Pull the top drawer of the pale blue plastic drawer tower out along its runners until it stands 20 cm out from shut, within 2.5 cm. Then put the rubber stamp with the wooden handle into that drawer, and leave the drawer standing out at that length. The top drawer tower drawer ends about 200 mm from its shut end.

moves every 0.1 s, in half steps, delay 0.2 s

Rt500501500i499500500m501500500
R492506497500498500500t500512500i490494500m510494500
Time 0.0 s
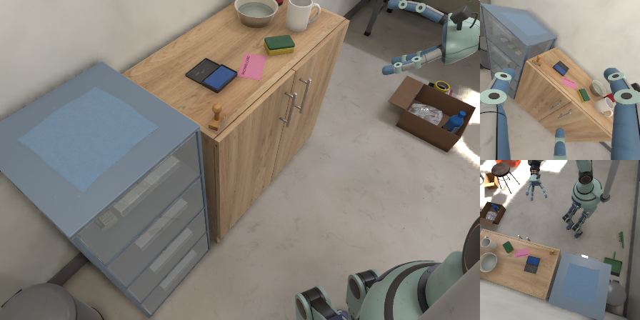C555 R583600403416542534535495593142t500418647i571541647m429541647e605519321

R478514490500496500500
R460526482500492503500t500511499i491495499m509495499
R442536474501486504500t500507499i491495499m509495499
R430544469498484504500t500506500i490495500m510495500
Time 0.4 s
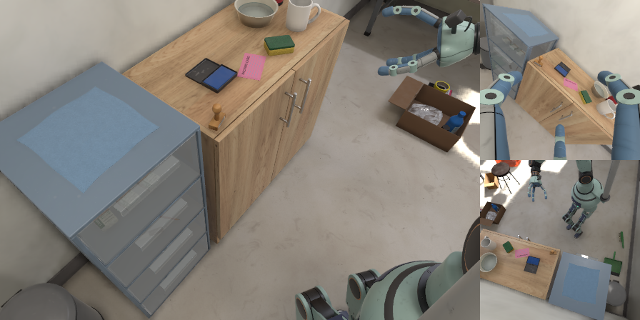C555 R578603400414541531532495595124t500430647i561535647m439535647e604519322

R422550463498482504500t500505500i490494500m510494500
R417554461501482504500t500506500i489494500m511494500
R419552462501482504500t500507500i490494500m510494500
R417552461498482504500t500508500i490494500m510494500
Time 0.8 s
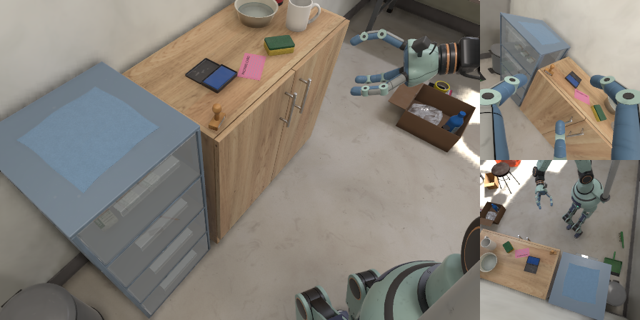C555 R559615391409538519518496598098t500439646i547528647m453528647e602522328

R419552460498482504500t500508500i495497500m505497500
R420552461500482503500t500508500i496497500m504497500
R419552460500482503500t500509500i496498500m504498500
R420550458500484506500t500510500
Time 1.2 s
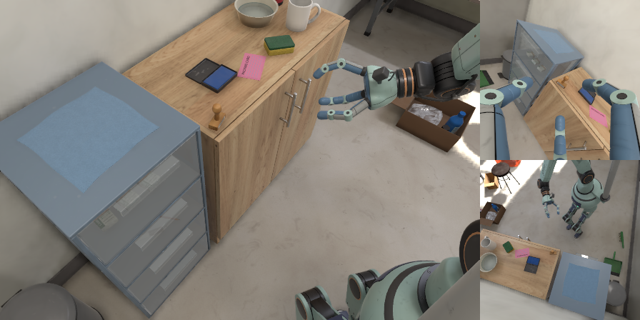C555 R543625383407536507506496600082t500447646i541524647m459524647e598527337

R422552460500484506500t500502500i493496499m507496499
R420554458498484504500t500510498i484491496m516491496
R420552458498486504500t500504499i496497499m504497499
R420552458501486504500t500502500i504502501m495502501
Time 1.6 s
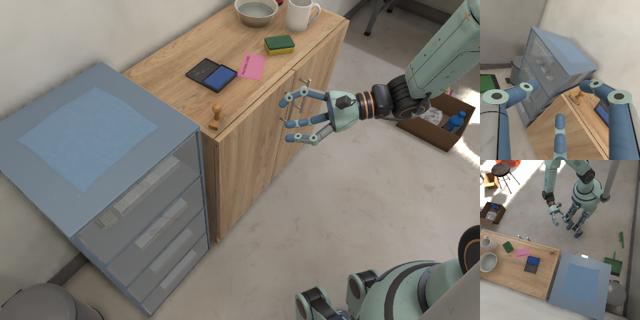C555 R525637374405532495494497600064t500455646i533519646m467519646e589535347

R422552460503484503500i509505502m491505502
R420550461503484503500t500498501
R417550461503486503500
R416548462504486504500
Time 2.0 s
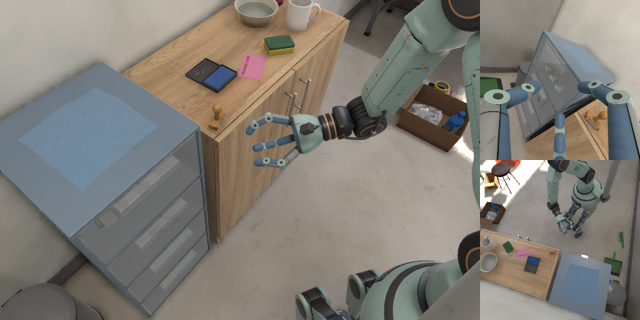C555 R507648364406530484482496598068t500458646i536521646m464521646e576546354

R414546464505486503500
R413540465508486503500
R410536465510486505500
R411532466508488506500
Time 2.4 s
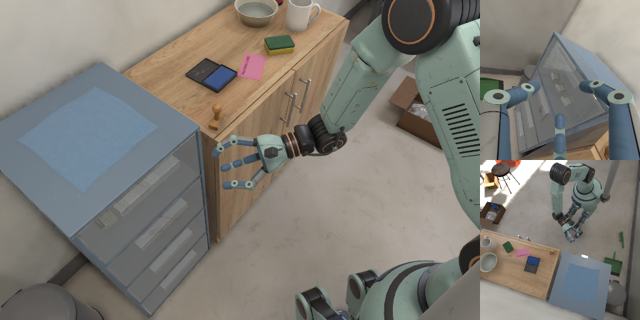C555 R486659355407528474470490595069t500457647i537521646m463521646e561556356

R415526471507490505500
R433516479505492503500
R453508489504496502500
R473504494501498501500
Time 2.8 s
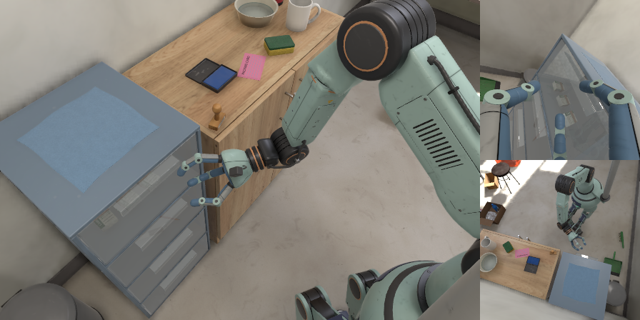C555 R470664349409526469464485592070t500457647i537521646m463521646e549565353

R490500498
hold
hold
R499500501t500501500i499500500m501500500
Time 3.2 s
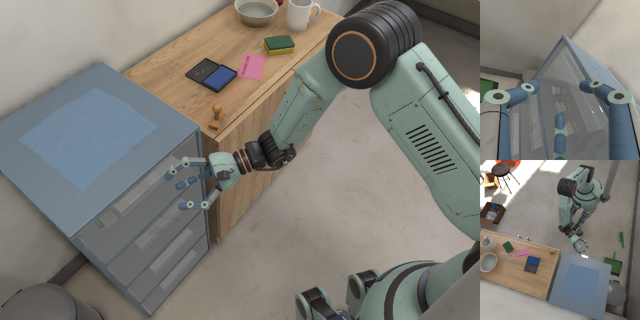C555 R467664348409526468463484592070t500457647i537521646m463521646e547566352

R483498505t500505500i496498500m504498500
R466494506
R453494507t500505500i496497500m504498500
R449496505t500505500i496497500m504497500
R454498503t500505500i496498500m504498500
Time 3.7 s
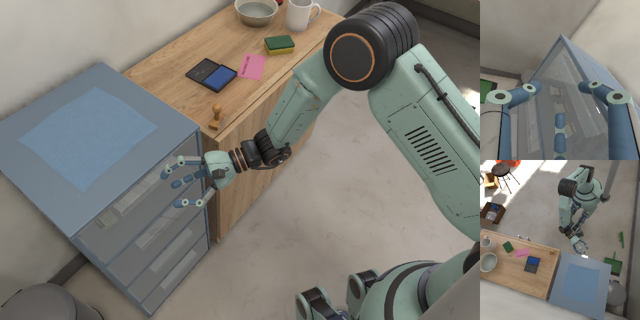C555 R460663349409526468463484592061t500462647i533519646m466520646e544567351

R466498501t500505500i496498500m504498500
R483500499t500505500i496498500m504498500
Rt500505500i496499500m504498500
Rt500505500i496500500m504498500
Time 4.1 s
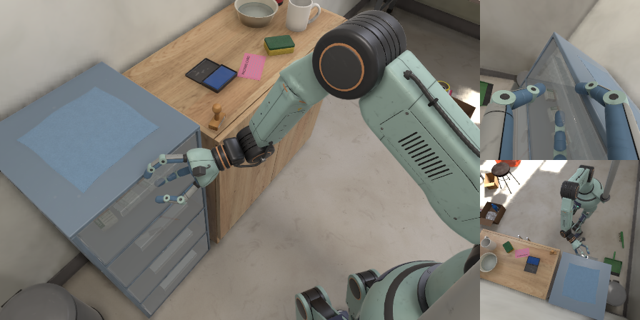C555 R453663349409526468463484592051t500467647i529515646m470516646e541569349

R499500501t500505500i496500500m504498500
Rt500505500i496500501m504498500
Rt500505500i496500501m504498500
Rt500505500i496499500m504498500
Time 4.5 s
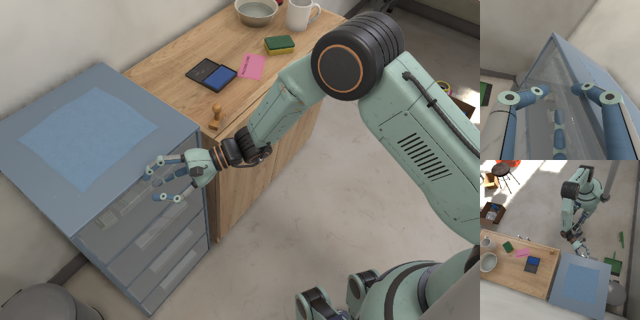C555 R453663350409526468463484592040t500473647i525513646m475514646e541569349

Rt500505500i495498500m504498500
Rt500505500i496498500m504498500
Rt500505500i496498500m504498500
Rt500505500i500501500m504498500
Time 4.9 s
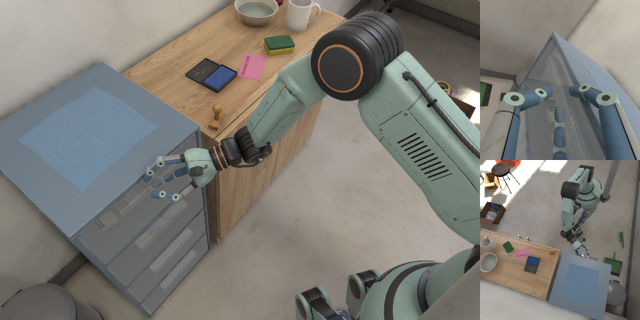C555 R452663350409526468463484592030t500480647i521512647m479512646e541569349

Rt500505500i501501500m504498500
Rt500505500m504498500
Rt500505500m504498500
Rt500499500m504498500
